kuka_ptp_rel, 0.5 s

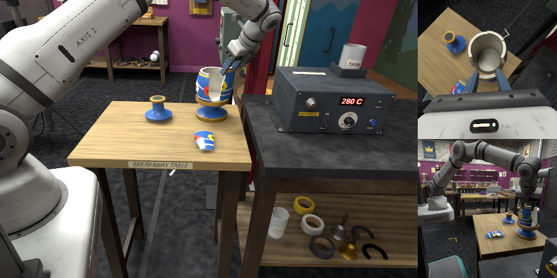R joints 63 51 60 35 74 -102, 484 -554 205, 48 28 -83, 48 -88 -2, 39. Torso joints 544. Camera -360 -228 465, 82 -26 -52, -28 -96 4

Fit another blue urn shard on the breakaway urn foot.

PTP_REL {A1 -0.11, A2 2.63, A3 -4.66, A4 0.18, A5 3.75, A6 -1.16}
GRIP(30.0)
